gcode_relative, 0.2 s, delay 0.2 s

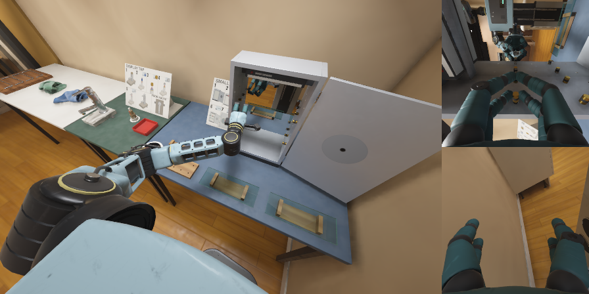R -76 -239 616, -89 -22 -40, -1 89 -46, 112, tips 19 -66 131, 19 66 131, -19 66 131, -19 -66 131. L 648 237 1096, 97 26 0, 0 0 -100, 0, tips 19 7 130, 19 -6 130, -19 -11 132, -19 13 132. Base. Camera 119 39 1479, 56 33 -76, 50 -87 0

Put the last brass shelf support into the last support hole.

T2 G91 G1 X0.0 Y0.0 Z0.0 A0.0 B0.0 C0.0 S0.1
